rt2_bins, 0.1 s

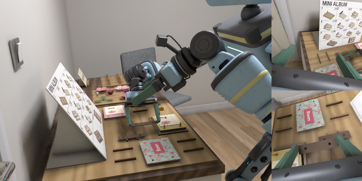R 540 50 64, -6 70 -72, 100 9 0, 101. L 557 310 257, 77 -27 -58, -34 -94 -1, 110. Base. Camera 604 1015 482, -4 -96 -29, -100 6 -7

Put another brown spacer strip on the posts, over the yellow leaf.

0 110 131 128 128 128 128 38 128 128 128 128 128 128 0 128 128 128
